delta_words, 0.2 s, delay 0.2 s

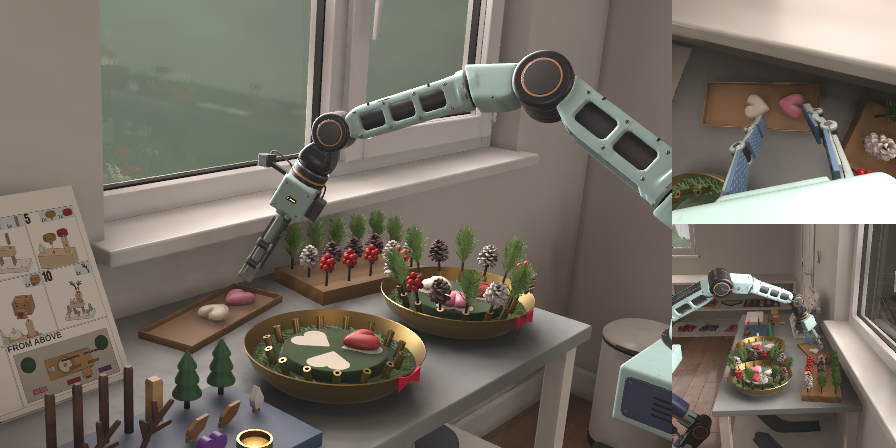R -115 504 1465, -46 89 8, 19 0 98, 65. Base. Camera 596, 2 28 96, 100 -6 0

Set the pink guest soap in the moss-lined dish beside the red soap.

R left 22 down 20 away 26 tipaway 1 ccw 8 tipleft 1 B500500500
